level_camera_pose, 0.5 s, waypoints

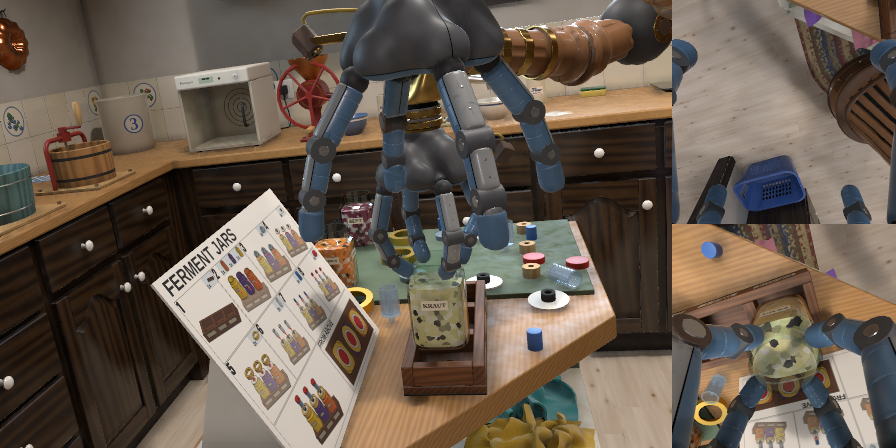R 92 313 895, 0 100 0, -97 0 -25, 60, tips 0 -39 178, 40 0 178, 0 41 179, -40 0 179. L 66 147 575, 0 100 0, -24 0 97, 195, tips 0 110 179, 110 0 179, 0 -110 179, -110 0 179. Base. Camera 491, -4 26 96, 99 14 0
R523578474500600500403500475060t500500500i500500500m500500500r500500500 L516537394500600500476500597195t500500500i500500500m500500500r500500500 B500500500

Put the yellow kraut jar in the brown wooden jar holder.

R523580474500600499404500473046t500520491i470501486m500468485r530502486 L517537394500600500476500597195
